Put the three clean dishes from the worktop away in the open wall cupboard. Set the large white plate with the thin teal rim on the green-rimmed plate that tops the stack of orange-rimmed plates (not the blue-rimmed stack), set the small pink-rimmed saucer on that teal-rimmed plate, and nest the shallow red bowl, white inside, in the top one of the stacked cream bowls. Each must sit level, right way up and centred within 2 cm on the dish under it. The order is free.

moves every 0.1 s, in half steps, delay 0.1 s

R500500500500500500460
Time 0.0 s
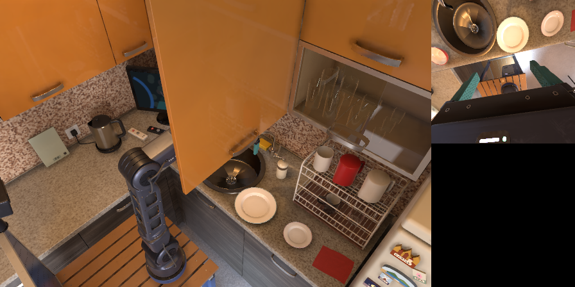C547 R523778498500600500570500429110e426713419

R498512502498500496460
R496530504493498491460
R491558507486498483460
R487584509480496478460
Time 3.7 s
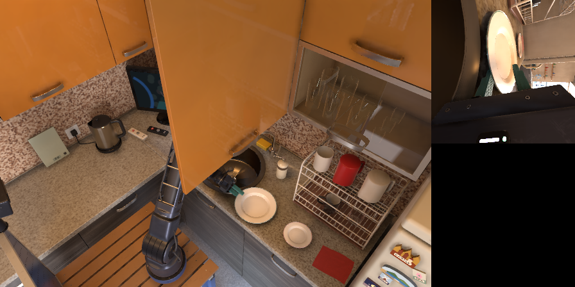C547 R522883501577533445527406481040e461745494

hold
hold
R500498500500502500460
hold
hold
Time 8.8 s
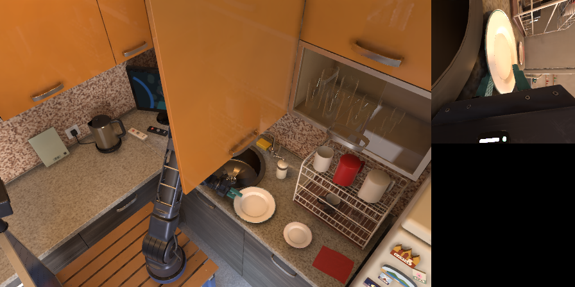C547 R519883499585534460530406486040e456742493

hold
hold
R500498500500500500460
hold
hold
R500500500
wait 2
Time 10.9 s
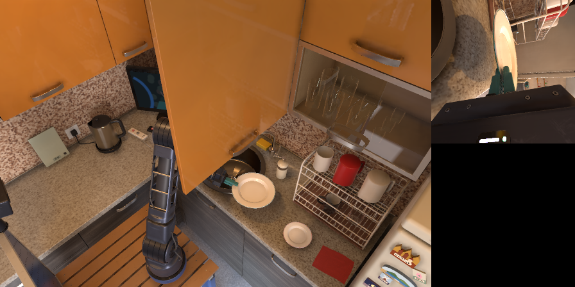C547 R514855502591526467524403492004e443727472

R459374530500476496500
R459376530500476496500
R459376530500476496500
R457374530500476496500
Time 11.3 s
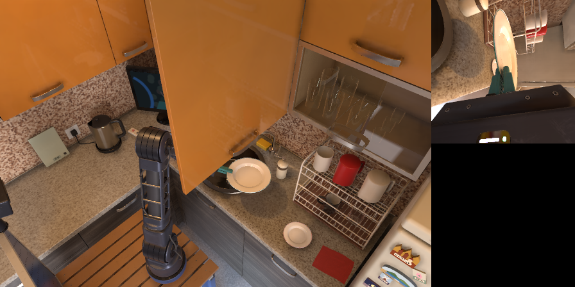C547 R507833508595526481525403495004e432717448

R459374528500478496500
R459374530500478496500
R459376530500476496500
R457374530500476496500
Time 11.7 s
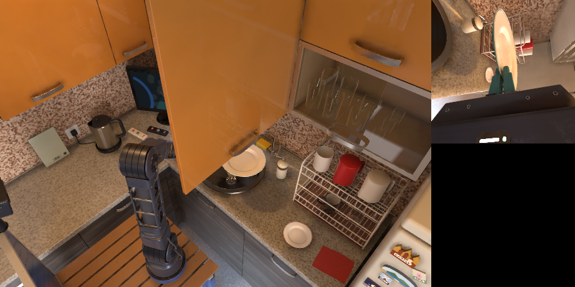C547 R499812513596526495526403499004e423713424

R457374528500476496500
R457374530502478496500
R457374530502476496500
R457374530502476496500
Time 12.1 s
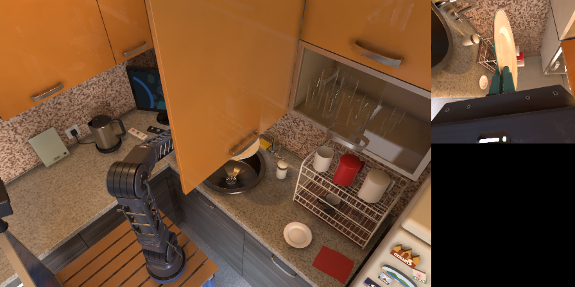C547 R491789518596526510526403503004e417713405

R457374530500476496500
R459380530502478496500
R461388528502480496500
R468410521502484496500
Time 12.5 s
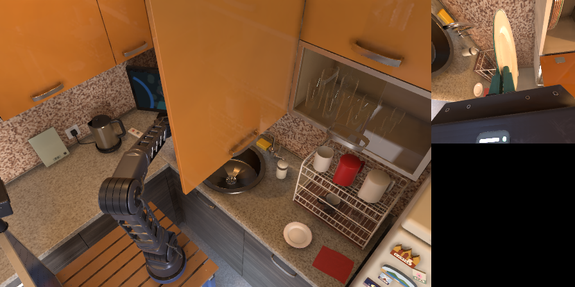C547 R484768524594526524525403507004e414715391

R477436514502488496500
R489464507
R494482503
hold
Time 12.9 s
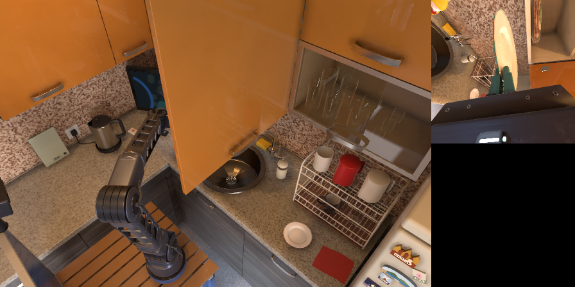C547 R479755527591525532524403508004e413716386

hold
hold
R506476503502498496500
R513450507
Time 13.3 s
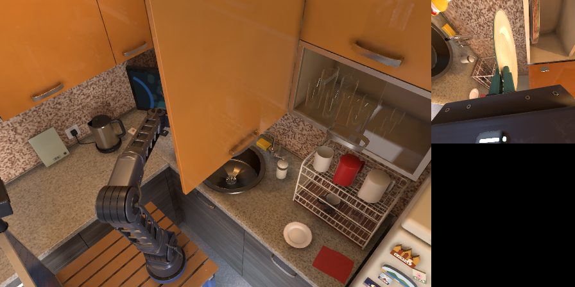C547 R479754527591525532524403508004e413716386

R521416510504496496500
R525394512504494496500e507502491
R531376513503494494500
R536372515504494496500
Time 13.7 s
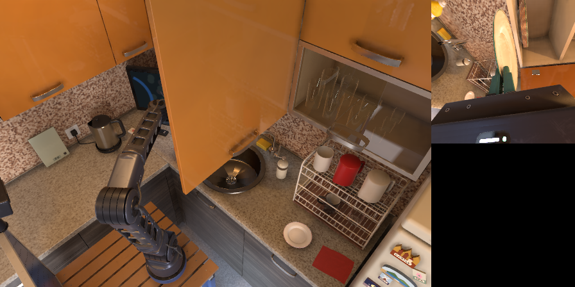C547 R482740529590524535523403508004e414716385

R547378526504494496500
R562390534
R581420548502496496500
R596448561502498498500
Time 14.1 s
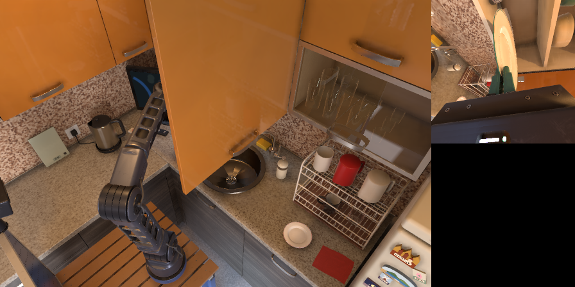C547 R491719534589524538522403508004e415716387

R609474568
R612490571
R612498571502500498500
R612500571
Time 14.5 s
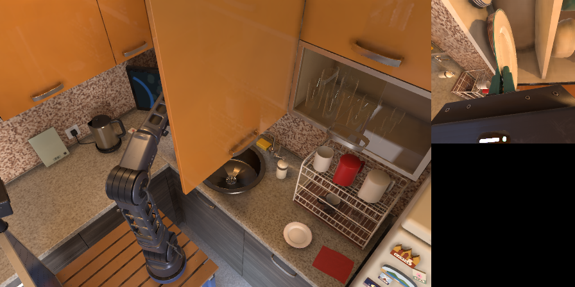C547 R510714546589524539523403508004e419713402

R614500571500502500500
R610502572
R601506564500502500500
R586510554500500500500
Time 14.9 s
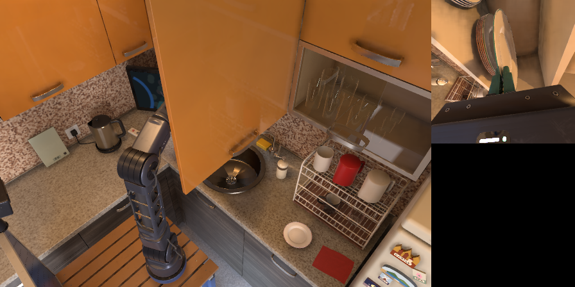C547 R530715559589526539525403508004e425713421

R564516538498500502500
R545524528498500504500
R526528518498500504500
R517528512498500504500
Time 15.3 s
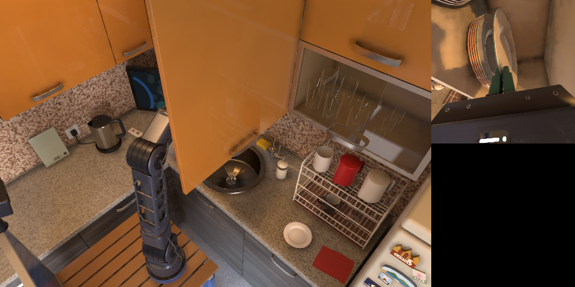C547 R541719566587530538528405510004e430714433

R509520505
R504510504500500500500
hold
hold
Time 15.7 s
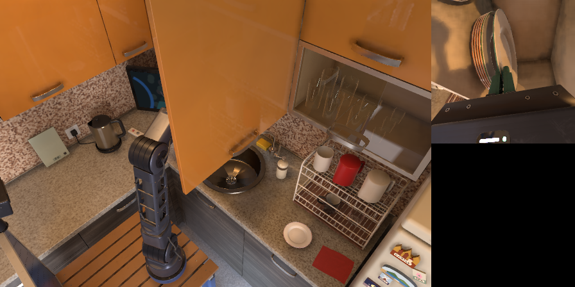C547 R543722567587532538531405511004e431714436

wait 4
R500494500
hold
hold
hold
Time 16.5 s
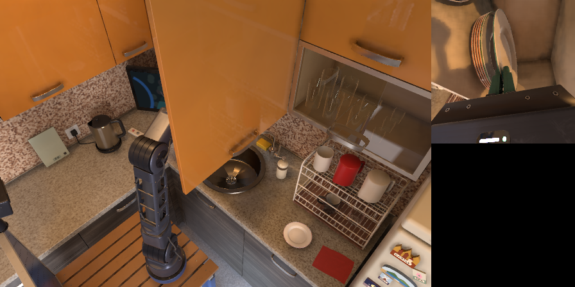C547 R543722568587533538531405511004e431714436

R500498500500500500518
hold
hold
hold
hold
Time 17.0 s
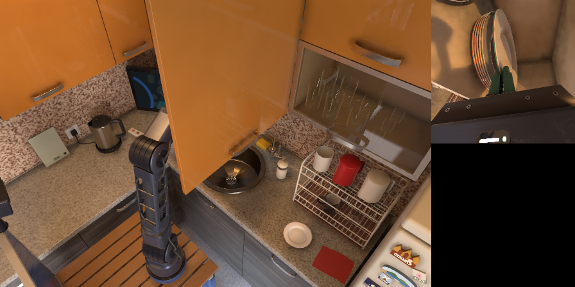C547 R543722568586534538532406512007e431715436

hold
hold
R502500500497500506500
R502500500493500513500
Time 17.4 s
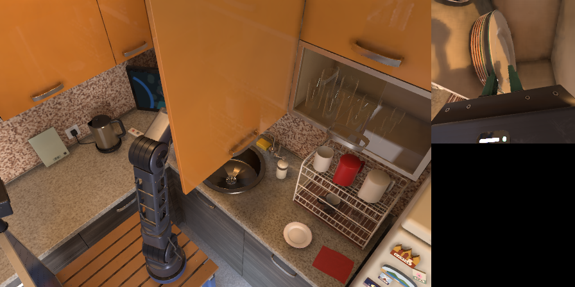C547 R543722568586533538531406511022e431714436

R502500500490500523500
R502502500487500531500
R504502502485500536500
R502504504483500534500
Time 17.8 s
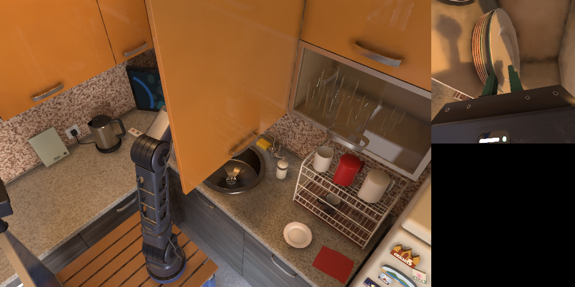C547 R543722567582545536542411516022e433715439

R502502504487500527500
R498502502490498521500
hold
R500500500499500506500
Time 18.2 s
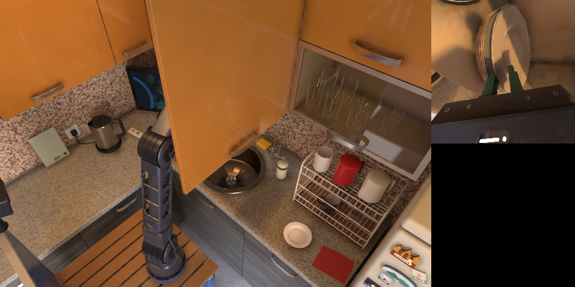C547 R543723568572562531557421523022e438717446

R494498499
R487494493
R479492490
R477492488
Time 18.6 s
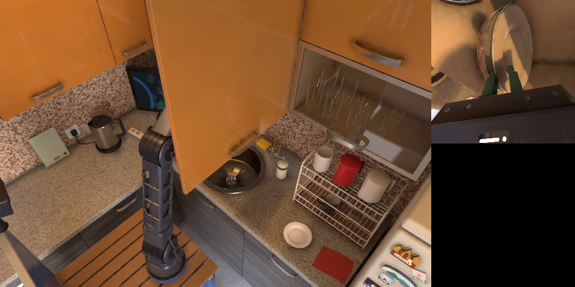C547 R543723567571564531559423524022e438717446

R477496490
R477496490
R475496488
R471496487
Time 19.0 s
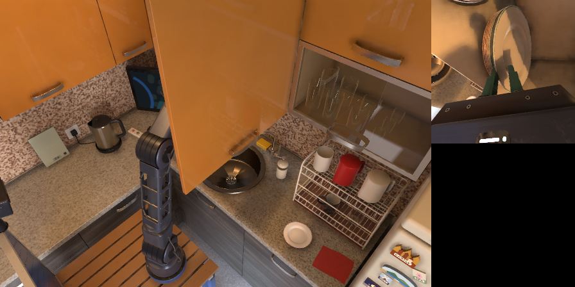C547 R539722565571564531559423524022e436716443

R462492482500500498500
R450486479501500494500
R433468471505500487500
R420456466508500481500
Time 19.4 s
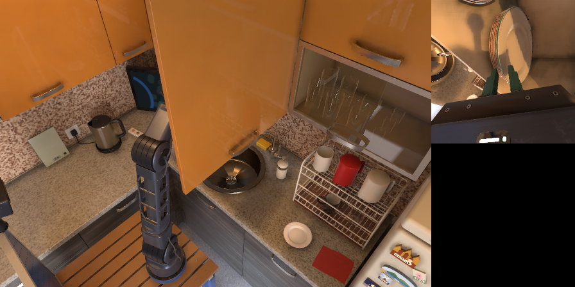C547 R532720562572563531558422523022e432715437

R409458459510500477500
R407472459512500475500
R422486468508500479500
R443494475507500485500
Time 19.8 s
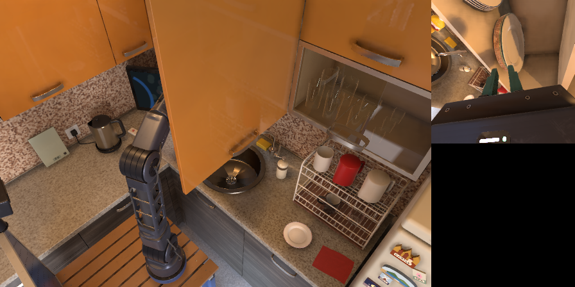C547 R517714556579551535547414519022e425713423

R471498487503500492500
R485500491
R496498498
hold
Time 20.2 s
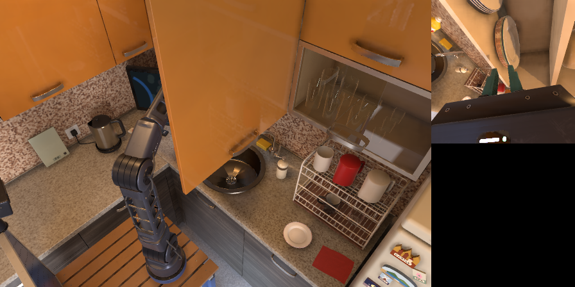C547 R510713552582544536541410516022e421713415

hold
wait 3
R500502500
hold
hold
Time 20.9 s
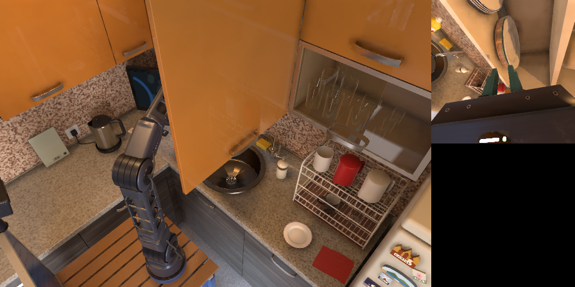C547 R509713552582544536541410516022e421713415

hold
R519504508500500498500
R542508520502500496500
R574514533501498494500
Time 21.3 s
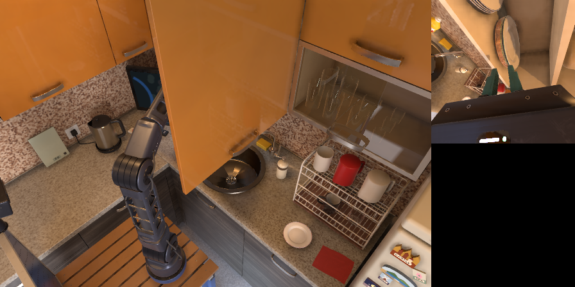C547 R511713553583543536540410516022e421713415

R591516541501498492500
R592514539501496490500
R580514538
R563510524501498494500
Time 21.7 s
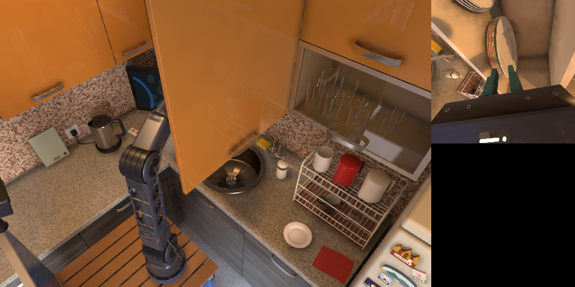C547 R526716560584539538536408516022e425713424

R546510520
R532514515
R525516510
R519518508
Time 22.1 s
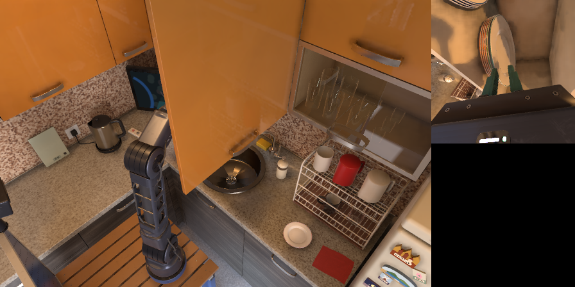C547 R534718564584538538534407516022e429713430

R517518506
R511514505
R504506502
R483492494
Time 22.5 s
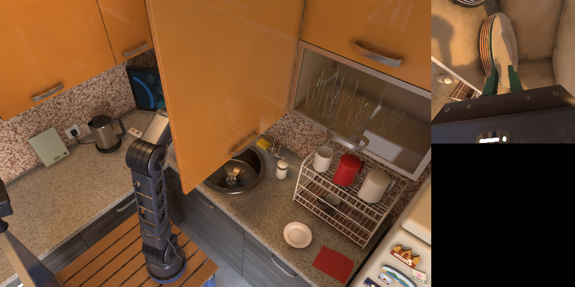C547 R537721565584537538534407516022e430714432

R462482484500500502500
R431474469500502504500
R409472459499502508500
R393470454499502508500
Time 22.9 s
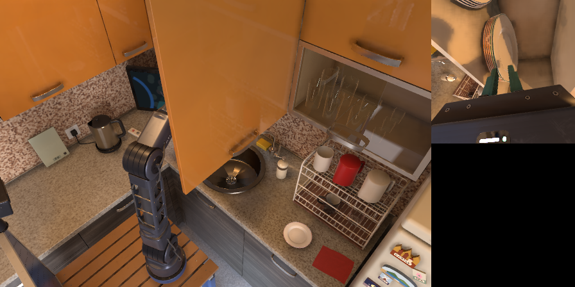C547 R529719561584539538535408515022e428713428

R397472454497502508500
R418480464499502508500
R443484473499502506500
R469494487
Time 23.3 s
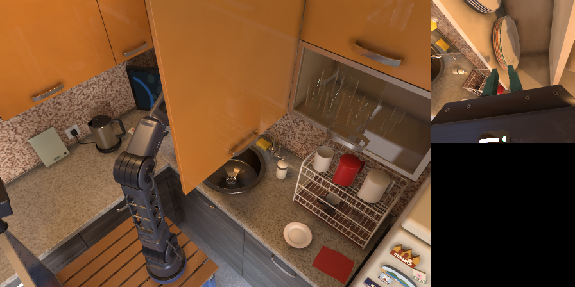C547 R512714554583543537540410516022e422713417

R483496494
hold
hold
hold
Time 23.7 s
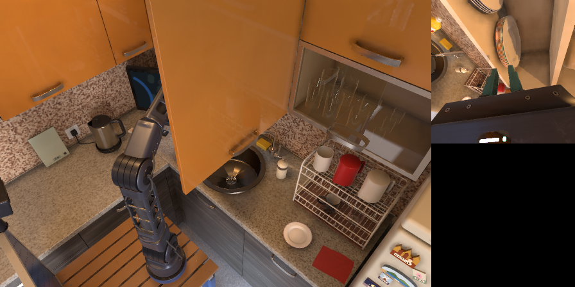C547 R509713552582544536541410516022e421713415

R507518489500504500500
R514540477500510500500
R526568459500518500500
R533586448500522500500e500500482
R540602440500524500500
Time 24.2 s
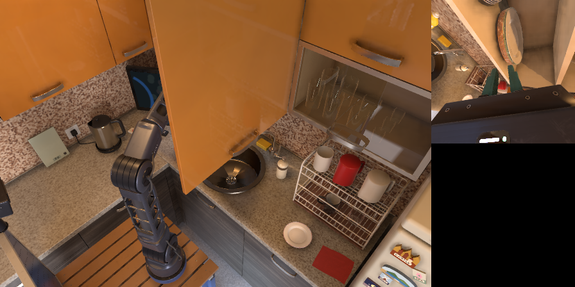C547 R512719549584544532542410514022e421713413

R540608436498526498500
R542610434498526498500
R542610434498528500500
R542610434500528500500
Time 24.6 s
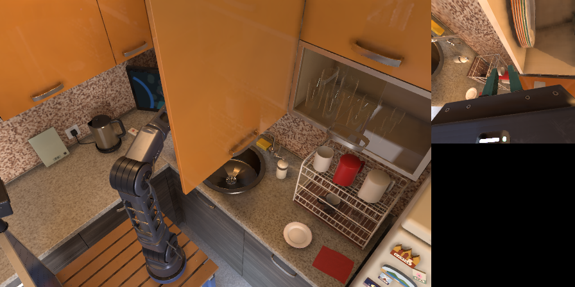C547 R519738538588543518542410508022e420713411

R542610436498528500500
R540610436498526500500
R540610436498526500500
R540610436500526500500
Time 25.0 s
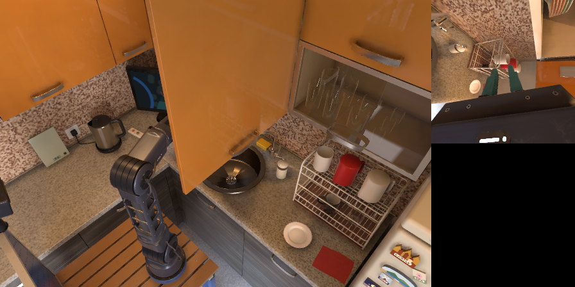C547 R527758526590543503543410501022e421713412

R542610436500528498500
R542610436500528498500
R542612440498528500500
R542610440498528500500
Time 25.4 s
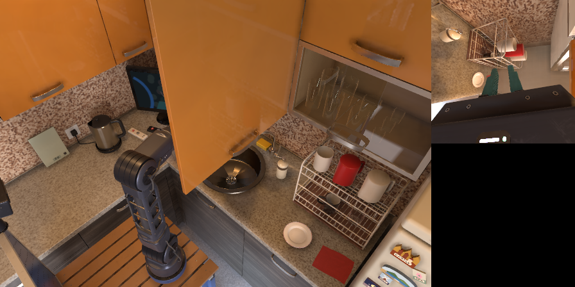C547 R534778515590542488542409494022e424713418

R542612442498528500500
R540610440500528500500
R542612440500528500500
R542610442500528500500
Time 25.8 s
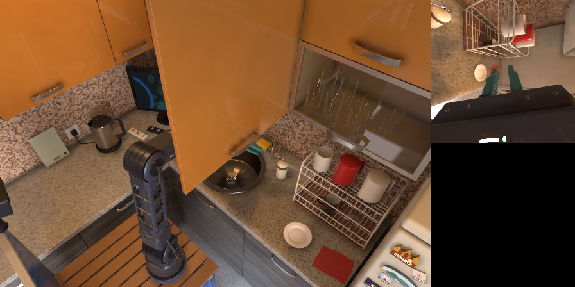C547 R542798504587542473540409488022e430713428

R543612444498528498500
R543612444498528498500
R543612445498528500500e559528591
R543612445500528500500
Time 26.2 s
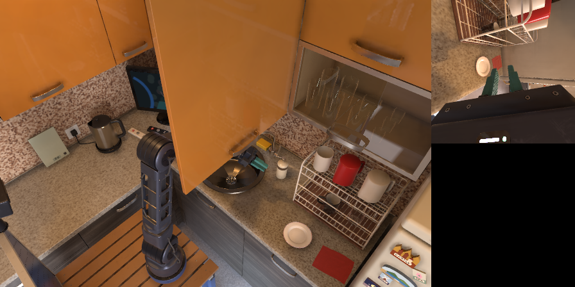C547 R550818494581541458536409482022e439716442

R543612445500528500500
R543612445500528500500
R543612447500528500500
R543612449500528498500
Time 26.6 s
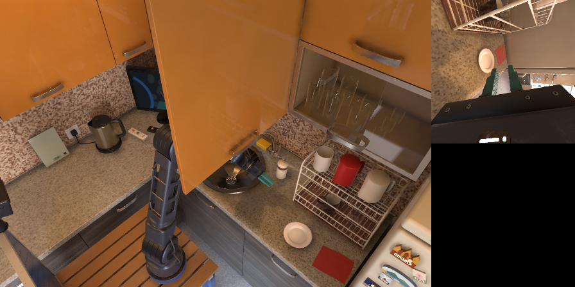C547 R558838484573540445532409476022e451723459

R545612449498528498500
R543612449498528500500
R543610447500528500500
R543604445500526500500
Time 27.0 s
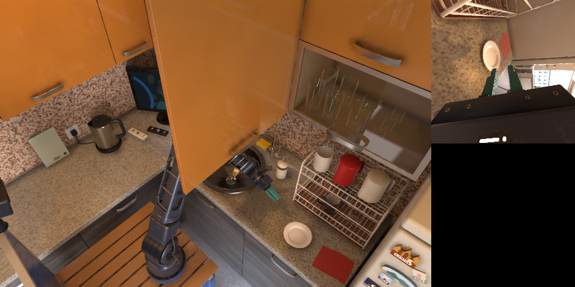C547 R566858475562539432527408471022e466734474

R543594445500520500500
R536570454500512500500
R526544463
R514520479
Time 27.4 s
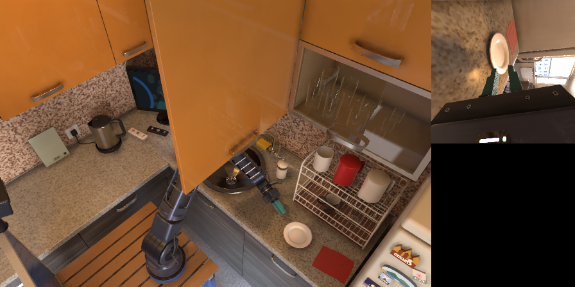C547 R573875465552539424523408468022e480747484

R507510489500500500500
hold
hold
hold
